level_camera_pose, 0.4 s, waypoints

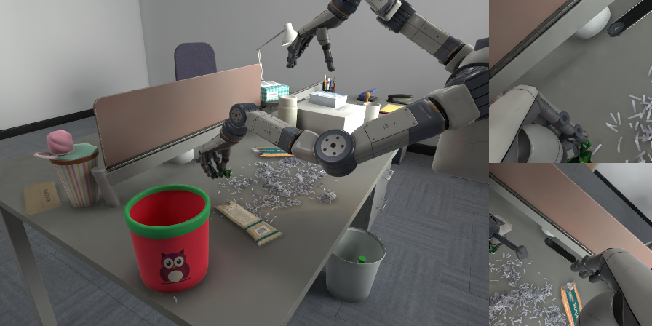R 176 121 898, 0 100 0, -83 0 56, 96, tips 15 -12 123, 21 106 124, 4 106 125, -13 107 122, -28 104 102. L -76 424 865, 2 100 0, 84 -1 -54, 0, tips 15 -42 125, 27 -49 125, 4 -47 126, -13 -47 121, -27 -49 109. Camera 496, 0 41 91, 100 0 0
R544530475500600500417500556096t500500500i500500500m500500500r500500500l500500500 L481606466502600500584499446000t500500500i500500500m500500500r500500500l500500500

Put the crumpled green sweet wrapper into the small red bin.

L481605466502600500584498446000t502475489i493512495m500507496l499499500
